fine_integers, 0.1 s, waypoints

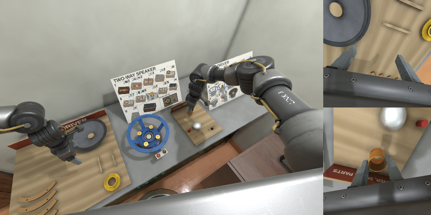R 608 -275 76, 0 0 -100, -78 63 0, 38. L 398 353 132, 0 0 -100, -91 -42 0, 88. Base. Camera 125 -12 763, 61 -9 -79, -15 -99 0
60822,-27466,7559,-13560,28293,-43,3756,39843,35340,13216,-26463,16860,20,8764,0,0,0

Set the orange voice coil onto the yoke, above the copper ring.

55946,-17088,16093,-13563,28291,-50,3505,39752,35363,13171,-26461,17017,88,8764,-17,0,-3
